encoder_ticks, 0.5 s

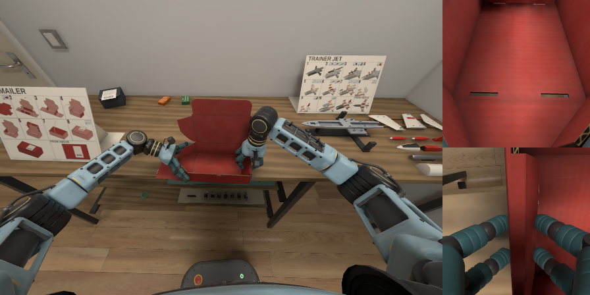R joints 54 35 -56 101 65 -101 -29, 471 -138 851, 1 8 -100, 14 99 8, 19, tips 18 -12 129, 19 23 130, -19 24 130, -19 -12 128. L joints 49 41 -59 75 121 -70 5, 503 89 842, -10 -86 -50, -99 12 1, 112, tips 18 90 117, 19 -78 123, -19 -78 123, -19 79 123. Torso joints 643. Base. Head -4 48. Camera 127 -8 1342, 67 -4 -74, -7 -100 0
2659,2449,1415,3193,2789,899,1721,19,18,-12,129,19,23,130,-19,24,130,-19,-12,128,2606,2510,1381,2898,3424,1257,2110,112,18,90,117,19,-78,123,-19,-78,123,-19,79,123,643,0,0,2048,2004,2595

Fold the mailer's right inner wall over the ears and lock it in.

2624,2484,1449,3211,2818,953,1696,0,18,3,123,19,5,123,-19,3,122,-19,10,118,2597,2501,1378,2882,3423,1258,2092,112,19,90,117,19,-74,125,-19,-69,128,-19,69,128,642,0,0,2048,2004,2595
